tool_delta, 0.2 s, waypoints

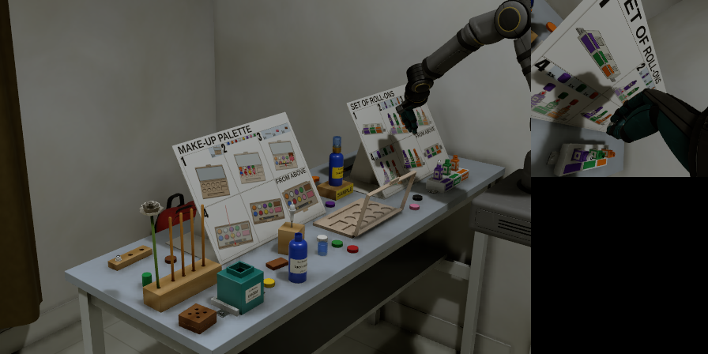R 435 549 1922, 33 93 13, -31 -2 95, 6, tips 13 28 105, 17 46 105, 4 47 105. Base. Camera 739, 0 34 94, 100 0 0

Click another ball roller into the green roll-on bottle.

R448501569507511530494t500505499i500497499m500498499 B500500500
